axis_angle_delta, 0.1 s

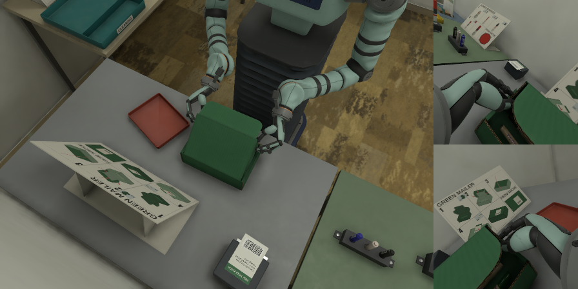R 467 -100 126, 74 59 -32, 58 -80 -16, 6, tips 12 31 105, 19 48 105, 0 50 107. L 457 112 126, 78 -53 -33, -51 -85 16, 6, tips 12 -27 105, 18 -45 106, 1 -46 105. Base. Camera 892 225 983, -39 -24 -89, -51 86 -1

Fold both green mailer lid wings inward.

right position: 0.1 0.2 0.0; rotation: 0.23 0.25 0.94 0.9; gripper: 0.9; thumb: 0.0 -0.1 0.0; index: 0.0 0.2 0.0; middle: -0.1 0.3 0.0
left position: 0.1 -0.1 -0.1; rotation: -0.14 0.25 -0.96 0.8; gripper: 0.9; thumb: 0.0 0.1 -0.1; index: 0.0 -0.1 0.0; middle: -0.1 -0.3 0.0
